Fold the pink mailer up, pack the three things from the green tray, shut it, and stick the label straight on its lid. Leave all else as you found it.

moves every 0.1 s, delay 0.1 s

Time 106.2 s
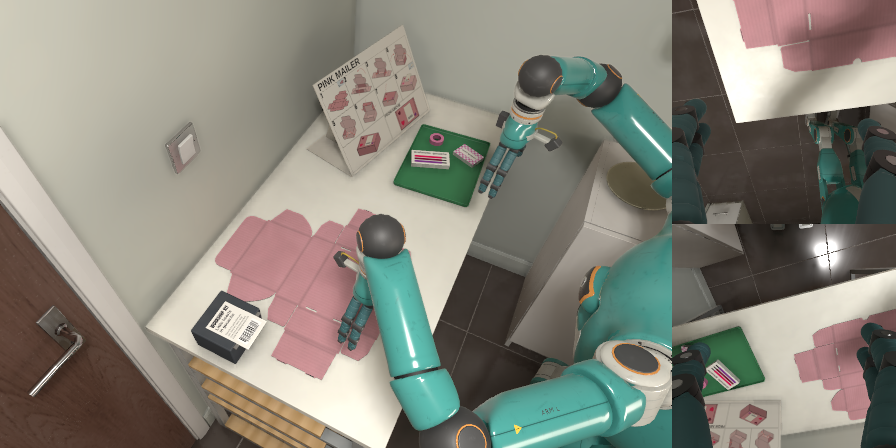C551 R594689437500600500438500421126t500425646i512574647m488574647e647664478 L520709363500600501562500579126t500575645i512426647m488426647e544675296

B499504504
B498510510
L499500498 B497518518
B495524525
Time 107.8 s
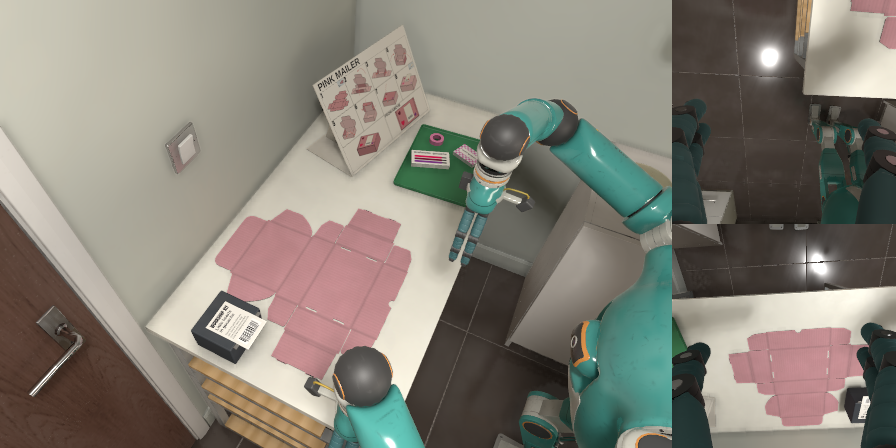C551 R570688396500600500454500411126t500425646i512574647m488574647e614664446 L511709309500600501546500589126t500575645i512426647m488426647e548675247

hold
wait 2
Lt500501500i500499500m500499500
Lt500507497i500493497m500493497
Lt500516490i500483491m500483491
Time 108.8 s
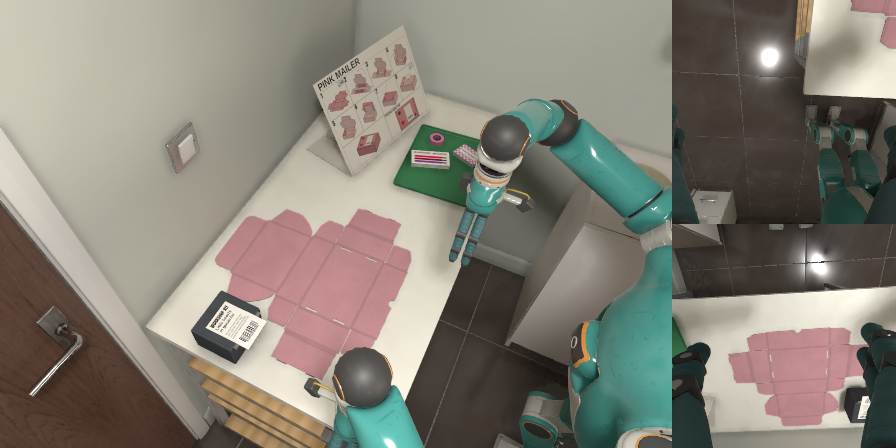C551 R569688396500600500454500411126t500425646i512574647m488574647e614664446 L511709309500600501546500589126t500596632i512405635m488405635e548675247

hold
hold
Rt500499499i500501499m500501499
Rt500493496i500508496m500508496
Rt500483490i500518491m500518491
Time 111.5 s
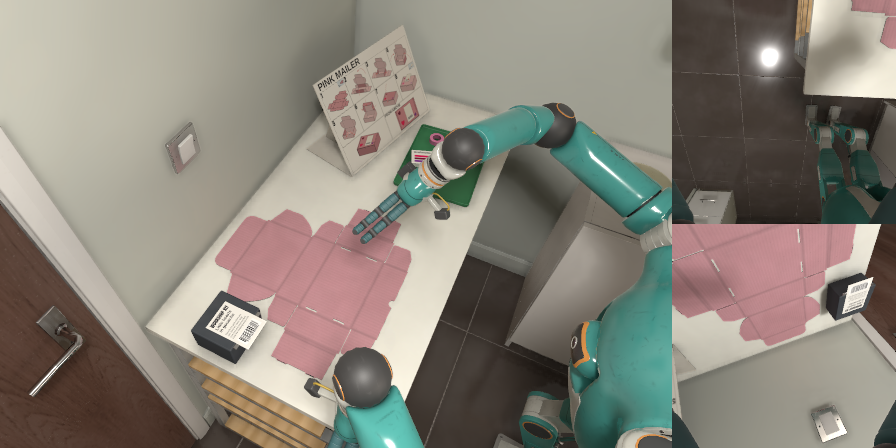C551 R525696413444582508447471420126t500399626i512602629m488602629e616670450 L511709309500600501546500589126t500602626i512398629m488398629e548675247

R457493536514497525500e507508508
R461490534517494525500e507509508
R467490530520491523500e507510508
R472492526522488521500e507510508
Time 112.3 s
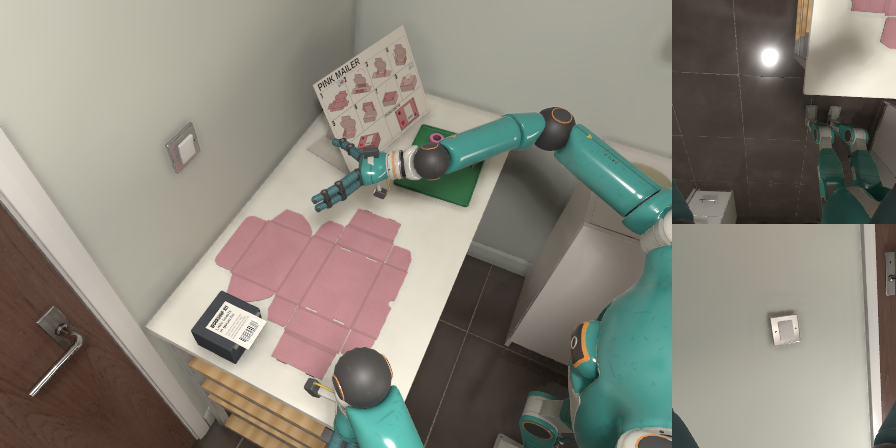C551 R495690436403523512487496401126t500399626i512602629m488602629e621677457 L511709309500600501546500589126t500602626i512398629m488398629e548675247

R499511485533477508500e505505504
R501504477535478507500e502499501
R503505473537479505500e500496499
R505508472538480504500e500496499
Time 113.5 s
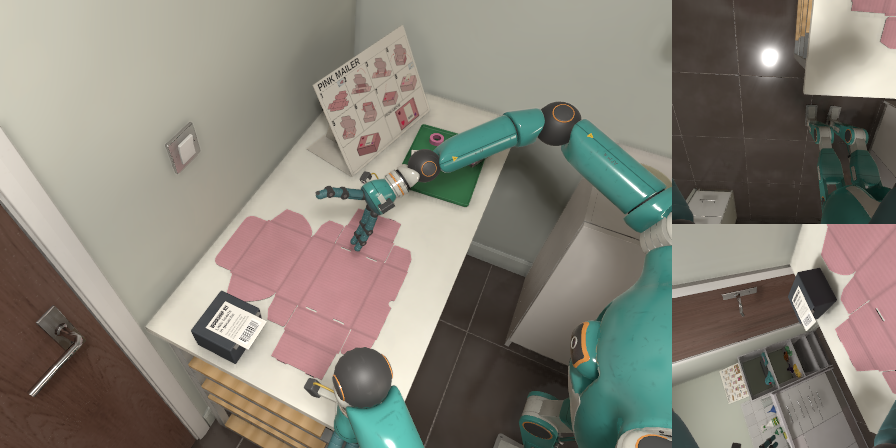C551 R503714417418542460540591512126t500399626i512602629m488602629e623674457 L511709309500600501546500589126t500602626i512398629m488398629e548675247

R513530521531489494500e500493498
R513526524530490494500e499494498
R512522527528492494500e500494498
R511518528526493494500e499495498
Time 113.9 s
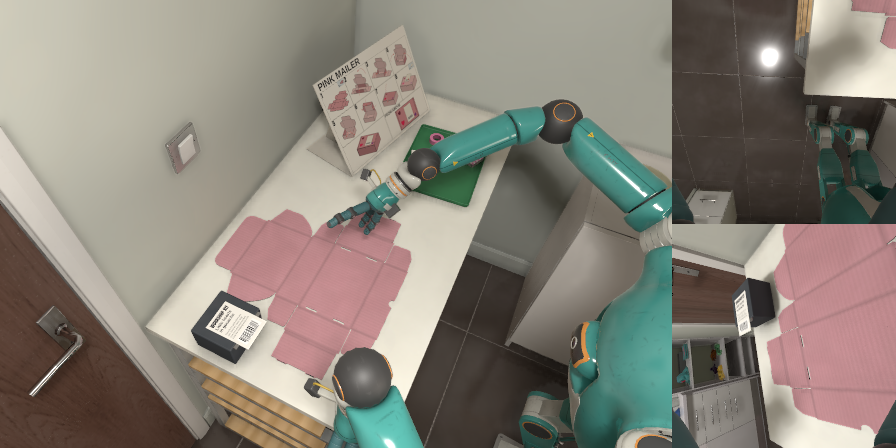C551 R509727426428564473541571558126t500399626i512602629m488602629e623672457 L511709309500600501546500589126t500602626i512398629m488398629e548675247

R510516528524494494500e499498499
R509512527521495494500
R508507526519496495500
R507506523517497496500
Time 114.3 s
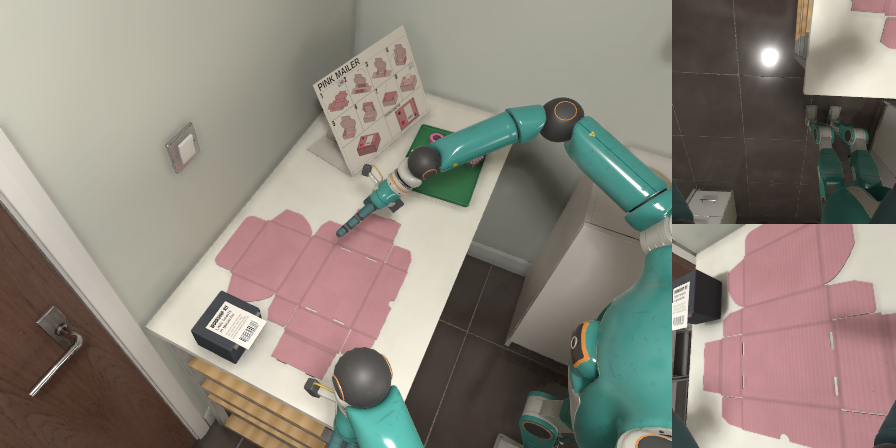C551 R513734439435576491539542582126t500399626i512602629m488602629e623670456 L511709309500600501546500589126t500602626i512398629m488398629e548675247

R505504520515498496500e501498499
R504503517512498497500
R503501514509499498500
R503502510506499498500
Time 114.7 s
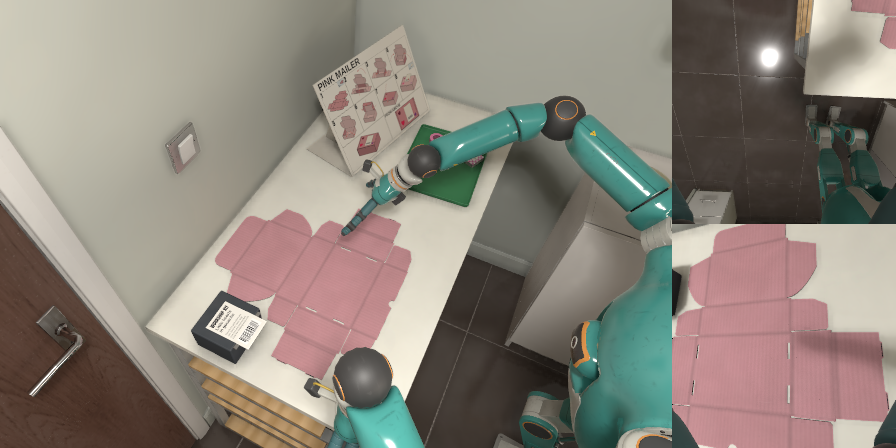C551 R516736448439579506537521591126t500399626i512602629m488602629e623669456 L511709309500600501546500589126t500602626i512398629m488398629e548675247

R502500506504499499500
hold
L500500500
hold
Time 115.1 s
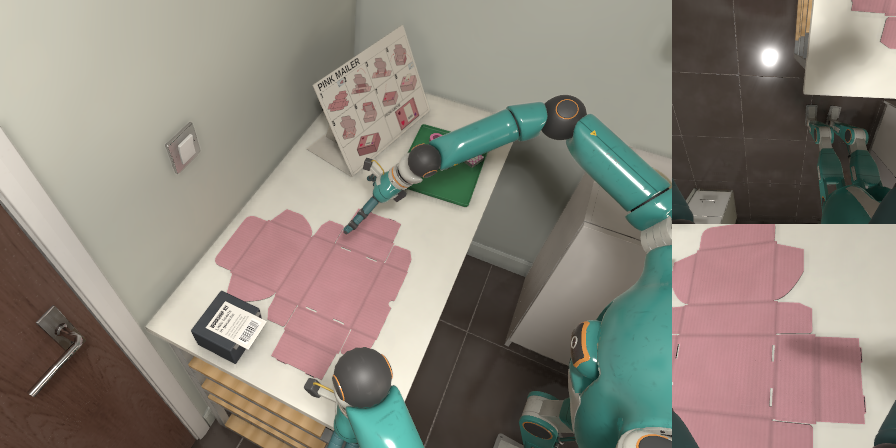C551 R517736451440579511536514592126t500399626i512602629m488602629e623668455 L511709309500600501546500589126t500602626i512398629m488398629e548675247

hold
R495505502501500501500t500506506i500492504m500492504 L496506510502500502500t500493506i500508505m500508505
R489511505502500502500t500512510i500487508m500487508 L491513523504501505500t500488510i500513508m500513508
R483519509502501504500t500512510i500487508m500487508 L486521535506501508500t500488510i500513508m500513508
R478522511503501505500t500512509i500488508m500488508 L483525543509501510500t500488509i500512508m500512508
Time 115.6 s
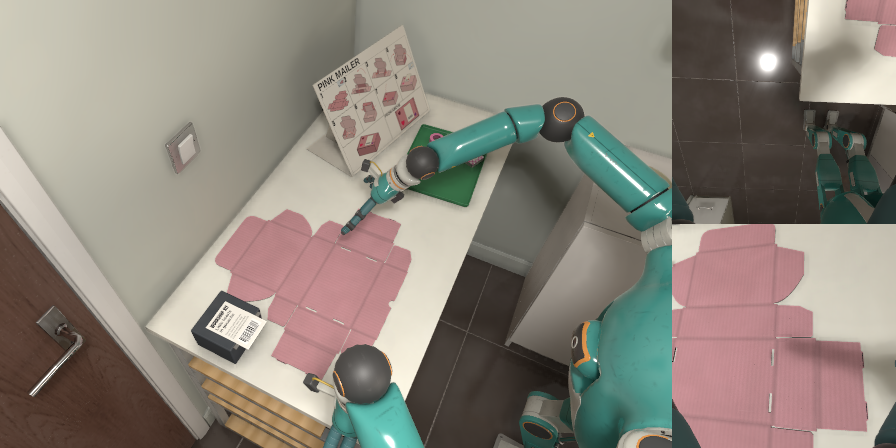C551 R515738452439578512536513592126t500403630i512595633m488595633e621670455 L510712313496600503546499589126t500597630i512404633m488404633e546676249

R481519509503500505500t500511508i500488508m500488508 L482528547510501511500t500489508i500511508m500511508
R486513506502500504500t500510507i500488508m500488508 L481528547510501511500t500489508i500512508m500512508
R493506504t500510507i500489507m500489507 L482528547509501511500t500490506i500513507m500513507
Rt500502501i500498501m500498501 L482528547510501511500t500489505i500513505m500513505
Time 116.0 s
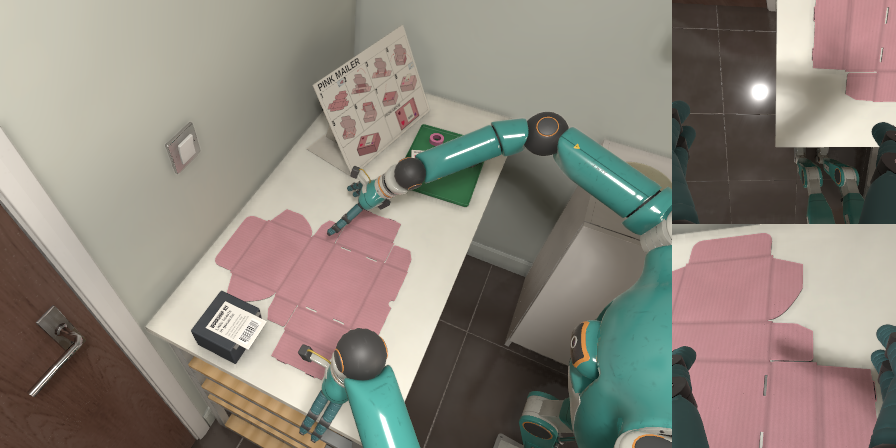C551 R507746456434574515535513593126t500417641i512582642m488582642e615677452 L501723333482597516548495588126t500583641i512417642m488417642e542683256

R500500500t500512505i500490504m500490504 L481528548510502512500t500489503i500512503m500512503
Rt500503502i500497502m500497502 L480528547510501512500i500511501m500511501
Ri500497502m500497502 L481528547510501511500i500513500m500513500
Rt500498499i500498501m500498501 L481528548510501511500t500497500i500511500m500511500
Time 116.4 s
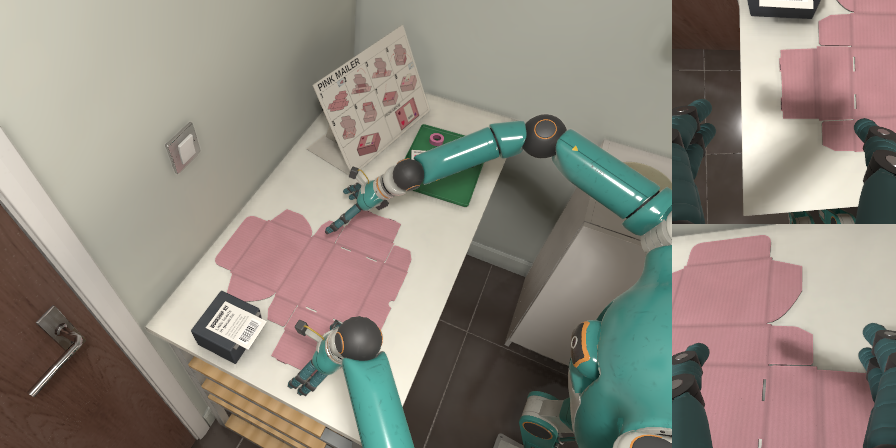C551 R506746456434574515535513593126t500426646i512573646m488573646e615678452 L493735353467590529551491586121t500571646i512432647m488432647e538692266

Rt500500499i500500499m500500499 L481528548510501512500t500493500i500511500m500511500
Rt500501500i500501500m500501500 L481528546509501511500t500490500i500512500m500512500
Ri500502500m500502500 L484523538508501509500t500490500i500512500m500512500
Ri500501500m500501500 L488517528506501507500t500491499i500512500m500512500
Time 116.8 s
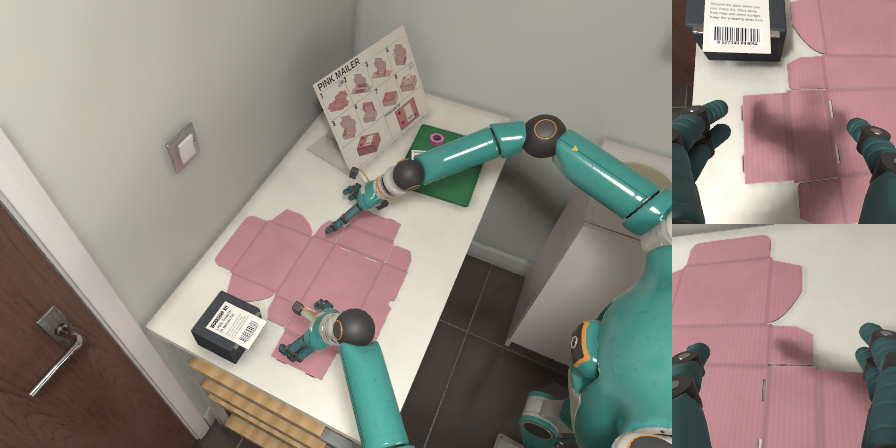C551 R506746456434574515535513593126t500425645i512573647m488573647e615678452 L485747374455579541554488583101t500564646i512446647m488446647e536703279

L493509514503500505500t500492499i500512500m500512500
Lt500492500i500505500m500505500
L499500500t500491500i500505500m500505500
Lt500490500i500503500m500503500
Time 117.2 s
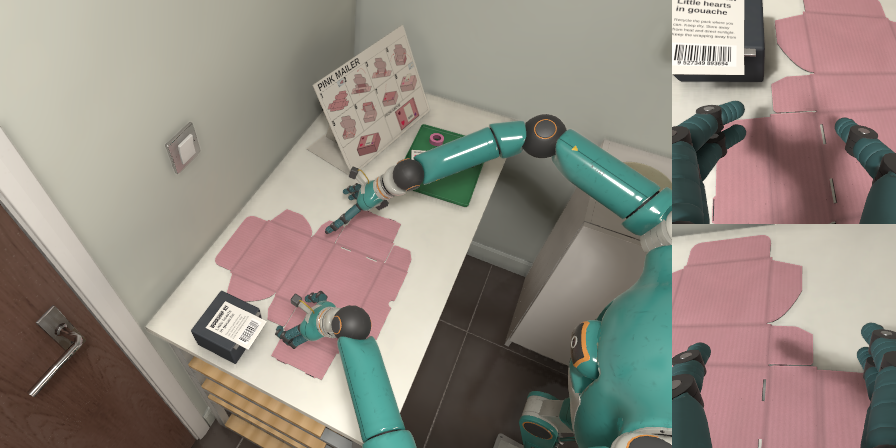C551 R506746456434574515535513593126t500425646i512574647m488574647e615678452 L482751381449573545556487582079t500554645i512458647m488458647e537708284

Lt500489500
Lt500499500
Lt500492499i500509499m500509499
Lt500496500i500501500m500501500
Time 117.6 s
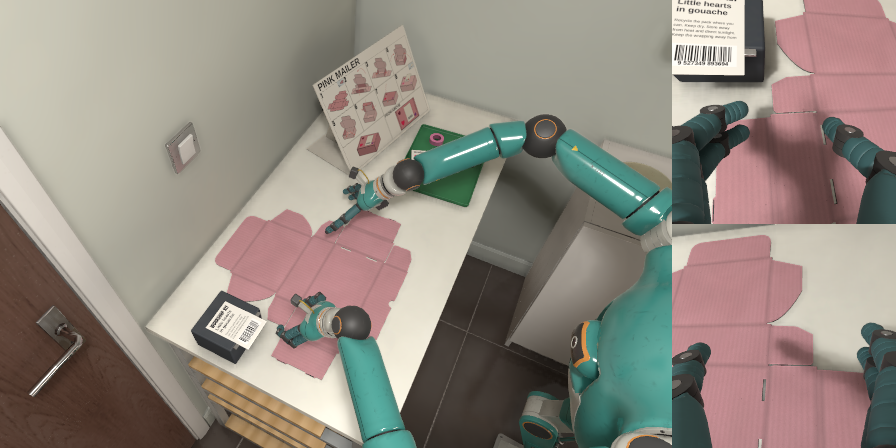C551 R506746456434574515535513593126t500425646i512574647m488574647e615678452 L482751381449573545555488582064t500543646i512462647m488462647e537708284

R499505500 L498503501t500491499i500506499m500506499
R498512500500499500500 L493507504t500499500i500496500m500496500
R497520500 L487513507i500497500m500497500
R496526500500499500500 L482516510501499500500
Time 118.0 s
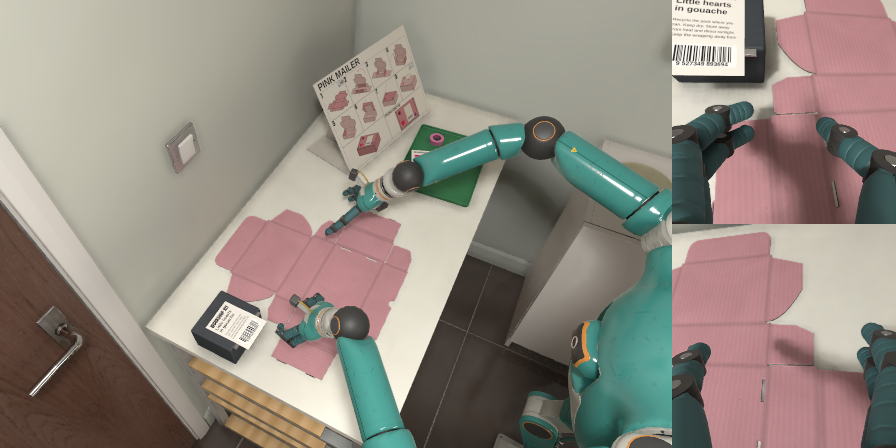C551 R506749456434574515535513593126t500425646i512574647m488574647e614680451 L480753382449573545555488582054t500537645i512466646m488466646e537708285

R496527499500499500500 L481519510
R497521499 L483519510500499500500
R498515500 L488516507
R500513500 L494512504
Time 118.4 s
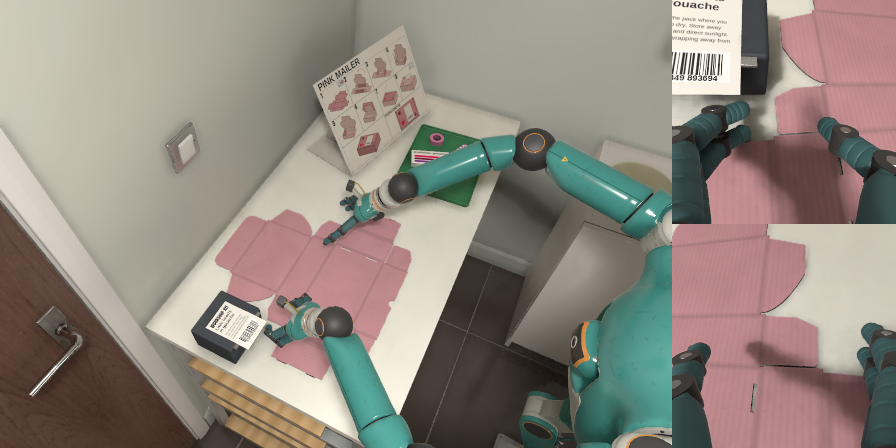C551 R504759456434574514534513593126t500425646i512574647m488574647e612686450 L473761386449573545554487583059t500538645i512463646m488463646e538712293

R500509500 L498511500
R500507500 L500510500
R500505500 L499509499
L499506500
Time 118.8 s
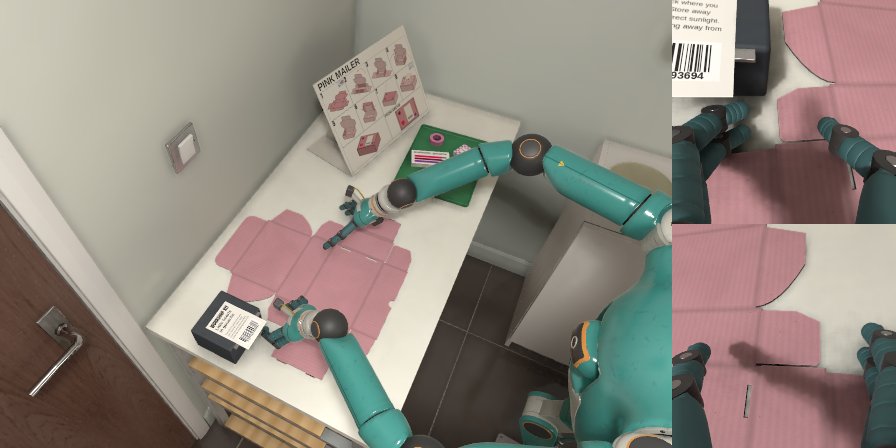C551 R504763456434574514534513593126t500425646i512574647m488574647e611689449 L471765387449573545554487583059t500538645i512463646m488463646e538714296

L500504500
hold
hold
R500502500 Lm500499501
R500503500m500499500
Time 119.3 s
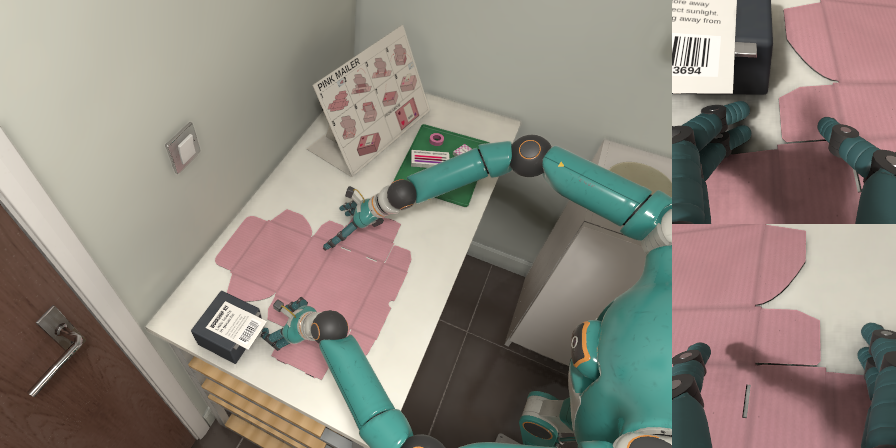C551 R504764456434574514534513593126t500425646i512574647m488574646e611690449 L471766387448573545554488583059t500538645i512463646m488463646e539714296

R500504501 Lm500498501
R500504501
Rm500499501
Rm500499501
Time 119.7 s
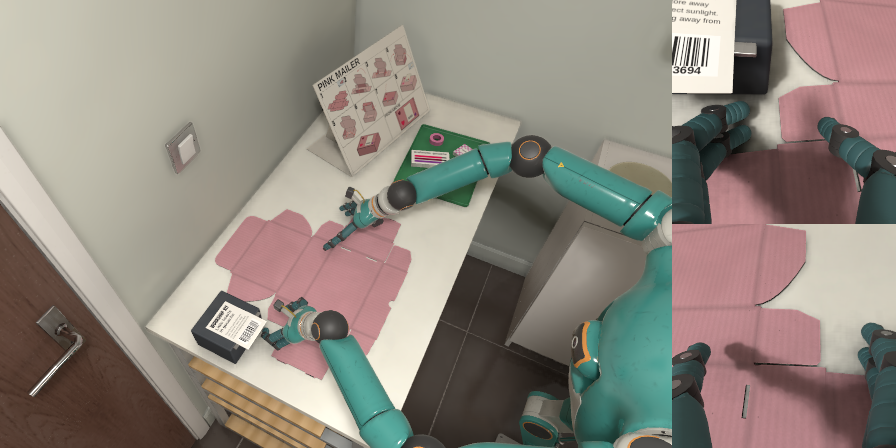C551 R504764456434573515534512593126t500425646i512574647m488574646e611690449 L471766387448573545554488583059t500538645i512463646m488463646e539714296

hold
Lm500498501
hold
R501504500m500498501
R503504500 L501503500
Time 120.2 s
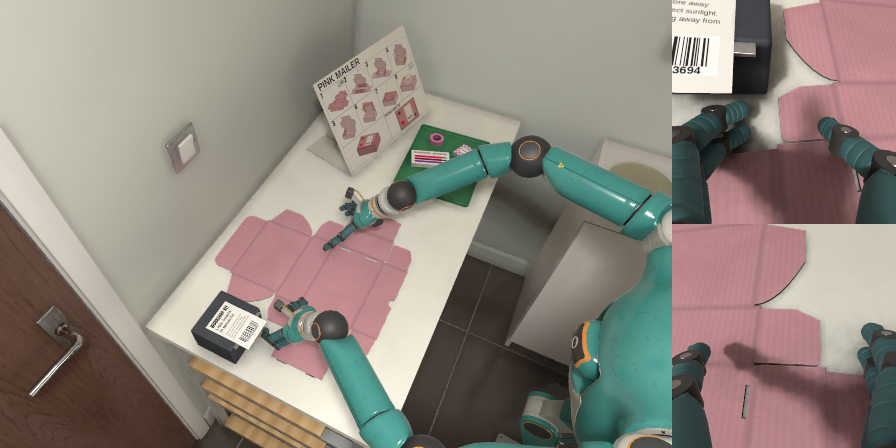C551 R504764456434574515534511593126t500425646i512574647m488574647e610690448 L471766387448573545554488583059t500538645i512463646m488463647e539714296

R506503498 L503503499m500497500
R512503495498500499500 L508503496500500498500
R521503490496500497500 L517503491499499496500m500498500
R529502486495500495500e515484513 L525503487497499494500
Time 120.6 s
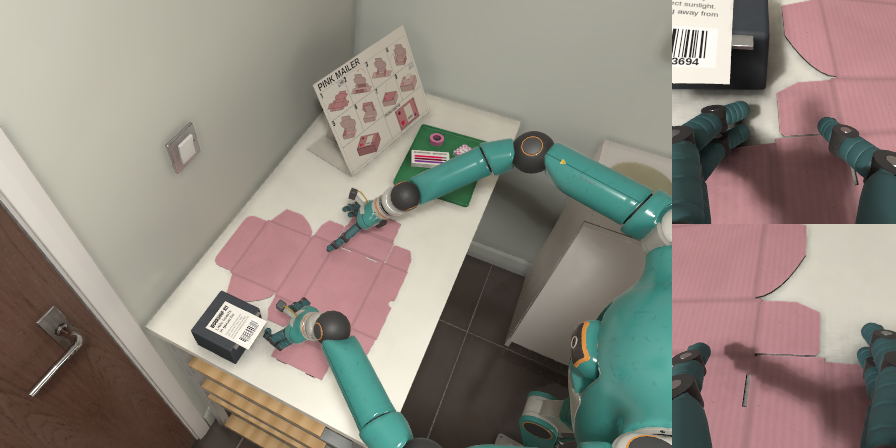C551 R506764455434574515533511594126t500425646i512574647m488574647e612688450 L472766386449573545554488583059t500538645i512463646m488462647e538714295

R533502484495501494500e515483512 L529503486497500493500
R533503483496501494500e516484511 L530503485497500493500
R532503484495500494500m500498500 L529503485497500493500m500499501
R531502485495500494500 L527503486497500493500
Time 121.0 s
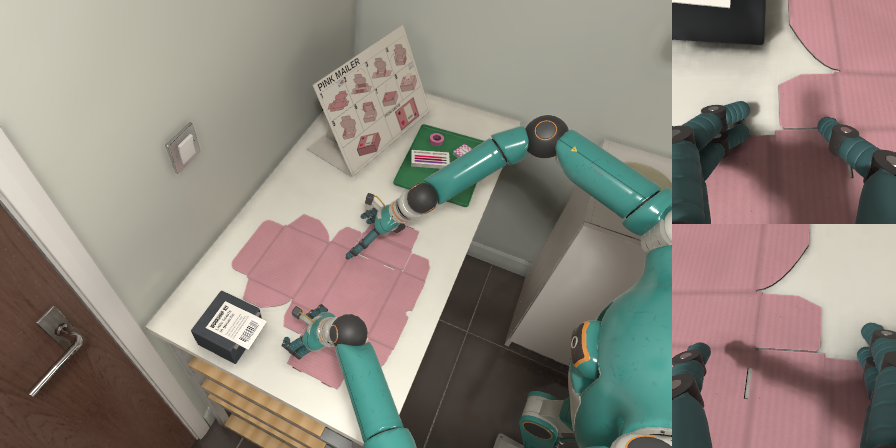C551 R520764448440579511534512593126t500425646i512574647m488574647e618681455 L485766380455579541553487584060t500538645i512463646m488461647e538714287

R530502486495501494500 L526503487497500493500
R529502486495501494500 L526504487497499493500m500500501
R529502485495501493500 L526504487497499493500
R529502485496500493500 L527504487496500492500e499495490
